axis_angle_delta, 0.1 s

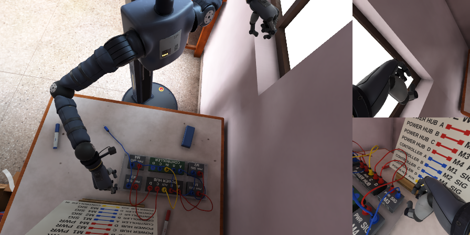R 447 -533 105, 27 28 -92, 88 -46 12, 12, tips 18 28 106, 17 66 107, 7 44 73, -10 41 63, -22 39 58. L 387 212 537, 50 0 -87, -87 0 -50, 12, tips 17 -28 106, 17 -66 108, 6 -43 74, -10 -40 66, -21 -39 60. Base. Camera 552 -450 1044, -19 34 -92, 62 77 16

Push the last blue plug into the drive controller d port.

right position: -3.7 -1.0 0.9; rotation: -0.98 0.05 -0.20 12.4; gripper: 1.2; thumb: 0.0 0.0 0.0; index: 0.0 0.0 0.0; middle: -0.1 0.0 0.1; ring: 0.0 0.0 0.1; little: 0.0 0.0 0.1
left position: -0.1 0.0 0.0; rotation: -0.14 -0.99 0.04 0.1; gripper: 1.2; thumb: 0.0 0.0 0.0; index: 0.0 0.0 0.0; middle: 0.0 0.0 0.0; ring: 0.0 0.0 0.0; little: 0.0 0.0 0.1
base: 0.0 0.0 0.0
